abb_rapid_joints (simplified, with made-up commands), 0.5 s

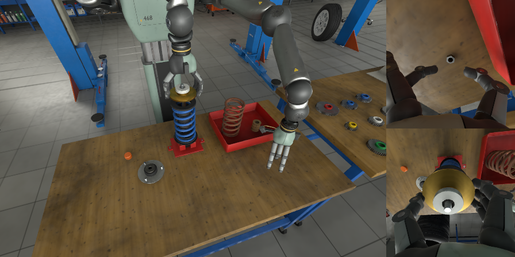R joints 118 9 -112 109 -65 21 99, 444 3 310, 0 -1 -100, 0 100 -1, 97, tips 0 -62 145, 23 48 147, 0 53 147, -23 47 147. L joints 80 28 -121 47 -57 16 78, 638 358 46, 0 0 -100, -78 62 1, 47, tips 0 33 129, 23 -103 129, 0 -31 130, -23 -103 129. Torso joints 769. Base. Camera 990 -126 686, -67 20 -72, 30 95 -2
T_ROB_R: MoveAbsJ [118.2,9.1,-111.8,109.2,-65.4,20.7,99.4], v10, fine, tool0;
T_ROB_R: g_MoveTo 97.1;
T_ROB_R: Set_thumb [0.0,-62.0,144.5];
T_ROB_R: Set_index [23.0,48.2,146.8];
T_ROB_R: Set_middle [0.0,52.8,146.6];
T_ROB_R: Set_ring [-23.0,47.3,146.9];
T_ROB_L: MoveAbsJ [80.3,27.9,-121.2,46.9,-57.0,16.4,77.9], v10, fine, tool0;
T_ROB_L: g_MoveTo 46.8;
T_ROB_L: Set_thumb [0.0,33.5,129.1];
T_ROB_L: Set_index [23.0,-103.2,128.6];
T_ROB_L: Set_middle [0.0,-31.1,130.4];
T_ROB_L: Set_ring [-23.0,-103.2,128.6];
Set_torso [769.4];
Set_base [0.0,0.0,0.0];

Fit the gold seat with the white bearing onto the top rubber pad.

T_ROB_R: MoveAbsJ [115.4,7.8,-115.1,108.8,-62.5,17.0,99.2], v80, fine, tool0;
T_ROB_R: g_MoveTo 82.7;
T_ROB_R: Set_thumb [0.0,-37.0,146.5];
T_ROB_R: Set_index [23.0,34.4,146.5];
T_ROB_R: Set_middle [0.0,37.8,146.6];
T_ROB_R: Set_ring [-23.0,36.5,146.3];
T_ROB_L: MoveAbsJ [80.2,27.9,-121.2,46.9,-56.9,16.3,78.0], v10, fine, tool0;
T_ROB_L: g_MoveTo 47.3;
T_ROB_L: Set_thumb [0.0,33.6,129.0];
T_ROB_L: Set_index [23.0,-103.4,129.0];
T_ROB_L: Set_middle [0.0,-31.4,130.2];
T_ROB_L: Set_ring [-23.0,-103.3,128.9];
